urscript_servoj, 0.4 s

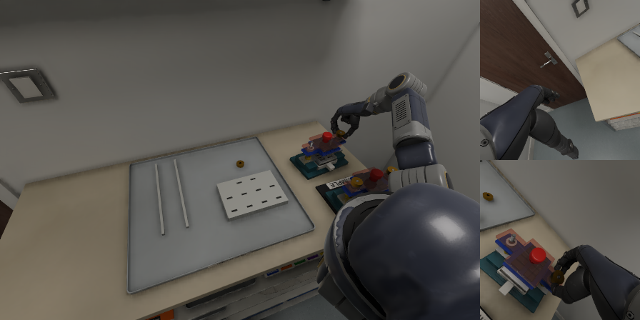R joints 79 74 -44 38 73 -79 -54, 418 -704 126, 0 0 -100, 100 0 0, 23, tips 15 28 124, 23 66 125, 6 66 125, -10 40 65, -21 39 59. L joints 94 89 -44 97 93 -99 4, 368 450 347, 0 0 -100, -100 0 0, 96, tips 15 12 123, 21 -106 124, 4 -106 125, -13 -107 122, -28 -104 102. Torso joints 597. Base. Head -34 44. Camera 100 -47 602, 59 -41 -70, -57 -83 0
servoj([1.3844, 1.2871, -0.7685, 0.6546, 1.2692, -1.3771, -0.9424]) # right
rq_move(195) # right
set_thumb([0.015, 0.028, 0.124]) # right
set_index([0.023, 0.066, 0.125]) # right
set_middle([0.006, 0.066, 0.125]) # right
set_ring([-0.010, 0.040, 0.065]) # right
set_little([-0.021, 0.039, 0.059]) # right
servoj([1.6389, 1.5605, -0.7603, 1.6995, 1.6260, -1.7320, 0.0757]) # left
rq_move(0) # left
set_thumb([0.015, 0.012, 0.123]) # left
set_index([0.021, -0.106, 0.124]) # left
set_middle([0.004, -0.106, 0.125]) # left
set_ring([-0.013, -0.107, 0.122]) # left
set_little([-0.028, -0.104, 0.102]) # left
set_torso([0.597])
set_base([0.000, 0.000, 0.0000])
set_head([-0.6005, 0.7678])

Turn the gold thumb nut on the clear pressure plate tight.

servoj([1.4542, 1.1386, -0.8493, 1.0922, 0.7606, -1.2735, 0.0702]) # right
rq_move(239) # right
set_thumb([0.018, 0.050, 0.117]) # right
set_index([0.023, 0.055, 0.122]) # right
set_middle([0.005, 0.055, 0.121]) # right
set_ring([-0.010, 0.040, 0.061]) # right
set_little([-0.020, 0.039, 0.054]) # right
servoj([1.6372, 1.5621, -0.7604, 1.6971, 1.6261, -1.7323, 0.0756]) # left
